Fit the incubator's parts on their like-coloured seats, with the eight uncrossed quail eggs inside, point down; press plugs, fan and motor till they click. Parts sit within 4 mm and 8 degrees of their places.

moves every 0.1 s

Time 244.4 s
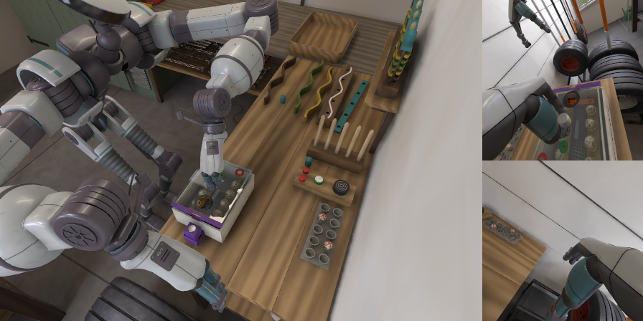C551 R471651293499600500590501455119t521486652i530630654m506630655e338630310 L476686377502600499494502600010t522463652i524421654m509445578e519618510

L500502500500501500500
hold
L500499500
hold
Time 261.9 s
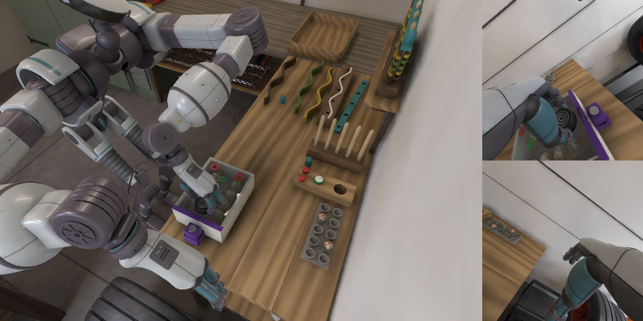C551 R471651293499600500590500455119t521486652i530630654m506630655e338629310 L468693362502600500411502546043t521475653i534411655m508411654e505612469

L500516500t504458486
L501517500
L501516500
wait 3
L501510500
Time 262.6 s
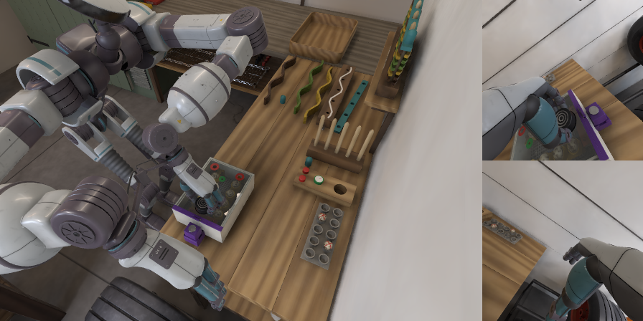C551 R471651293499600500590500455119t521486652i530630654m506630655e338629310 L468693362502600499411502546043t521475653i533411655m508411654e505612469

L501505500
L501502500
L500499500
L500497500t504460487i498522494m500519493
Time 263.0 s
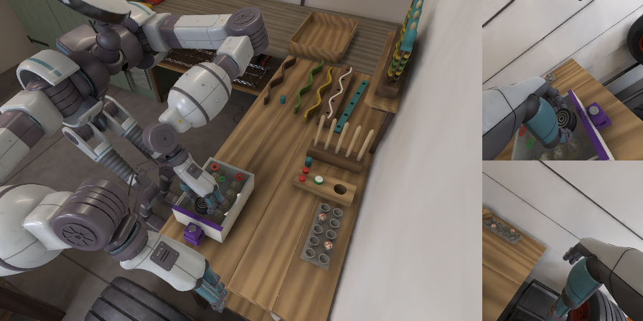C551 R471651293499600500590501455119t521486652i530630654m506630655e338629310 L468693362502600500411502546043t521475653i533411655m508411654e505612469

L500496500t504462489i498521495m500518494
Lt504464490i498520495m500517494
Lt504466490i498519495
Lt503467492i498518496m500516495
Lt503468492
Lm500515495
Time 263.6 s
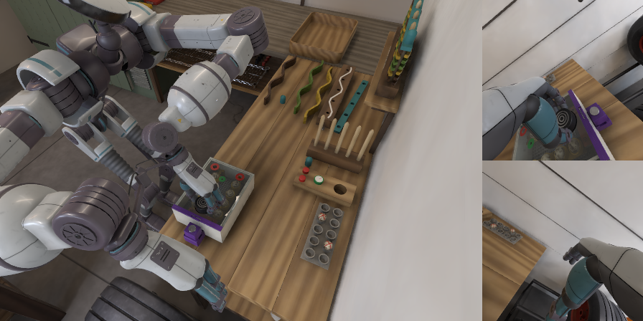C551 R471651293499600500590501455119t521486652i530630654m506630655e338629310 L468692362502600500411502546044t521475653i534411655m509411655e505612469

Lt503469492i498517496
hold
Lt503467491
Lt503465490i497518495m500516494
Lt503464490i497519495m500517494
L500500500
L500501500t504463489
L500503500t503472494i498515497m500513496
Lt501490499i499505499m500505499
Lt500501500i500499500m500499500
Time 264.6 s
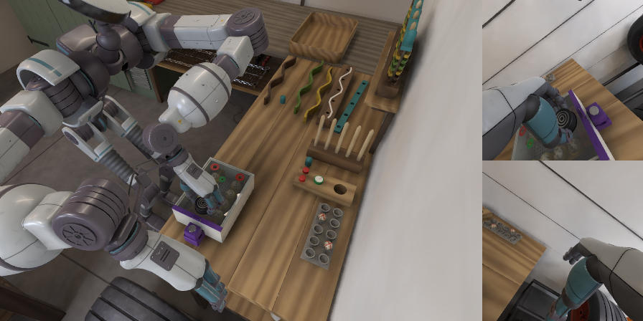C551 R471651293499600500590501455119t521486652i530630654m506630655e338629310 L468693362502600500411502546045t521476653i534411655m509411655e505612469

hold
Li500499500m500499500
Lt500500499i500499500m500499500
Lt500502500i500497500m500497500
Lt500505500i499493500m500493500
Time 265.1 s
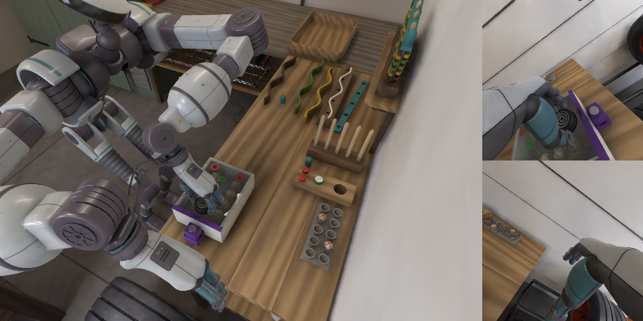C551 R471651293499600500590501455119t521486652i530630654m506630655e338629310 L468693362502600500411502546050t521479653i534408655m509409655e505612469

Lt500508500i499491499m500491499
Lt500504500i499494499
Lm500497500
hold
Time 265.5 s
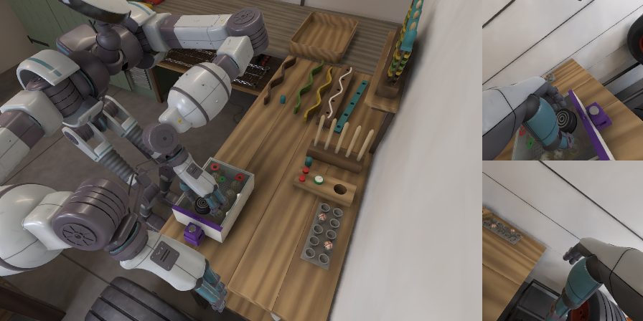C551 R471651293499600500590501455119t521486652i530630654m506630655e338629310 L468693362502600500411502546063t521484653i533400654m509400655e505612469

Lt500499500
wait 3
L501489500e497490500
L504479501t500498500i500501500m500502500
L515475504t500495500i500505500m500505500
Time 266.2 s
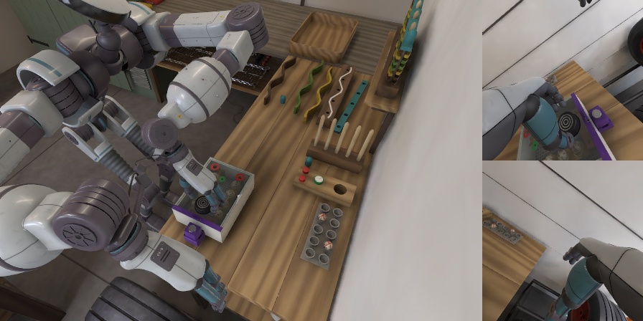C551 R471651293499600500590501455119t521486652i530630654m506630655e338629310 L469687362502600500411502546061t521483653i533401654m509401655e505609470

L529481508
L544487513t500495500i500505500m500505500e512495531
L552492517t500501500i501500500m500501500e514496538
L556496519t501491499i500504500m500505499e514500539
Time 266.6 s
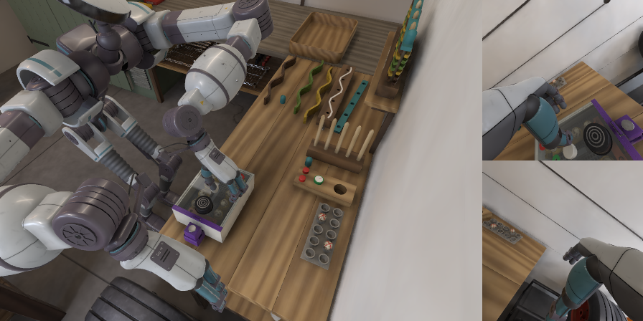C551 R472651293499600500590501455119t521486652i530630654m506630655e338629310 L487682368502600501411502546053t521479653i534405654m509406655e509606482

L556499519t501500500i500501500m500501500e514505539
L556501519t500497500i500502500m500502500e512507536
L556502519t500502500m500499500e511508536
L556502520e509507534
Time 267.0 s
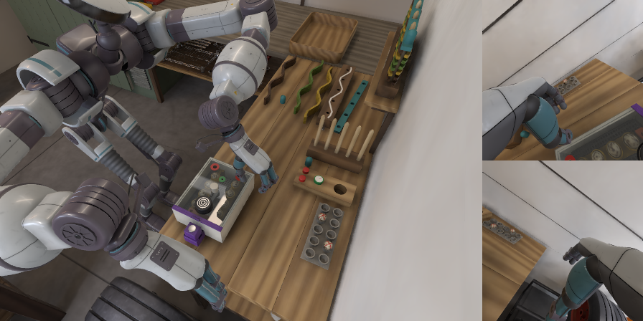C551 R471651293499600500590501455119t521486652i530630654m506630655e338629310 L511682375502600501411501546048t522476653i534408654m509408654e515609497

L556503520e508508533
L555505520e506507528
L555505520500500500500
L555505520
